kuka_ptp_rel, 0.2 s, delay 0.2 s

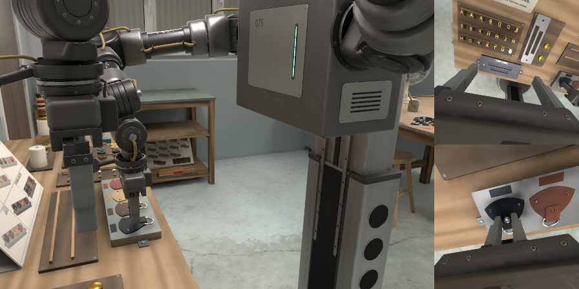R joints 84 17 -114 110 -68 -14 4, 421 -127 35, 0 0 -100, -4 -100 0, 19. L joints 117 31 -115 101 -75 20 158, 535 249 273, 0 0 -100, 0 -100 0, 110. Torso joints 733. Base. Camera 539 655 450, -38 -88 -29, -92 39 1

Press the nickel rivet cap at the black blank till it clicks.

R: PTP_REL {A1 0.64, A2 0.01, A3 0.37, A4 0.68, A5 -0.49, A6 0.49, A7 0.68}
R: GRIP(18.8)
L: PTP_REL {A1 0.01, A2 0.05, A3 0.00, A4 0.04, A5 0.01, A6 -0.02, A7 0.00}
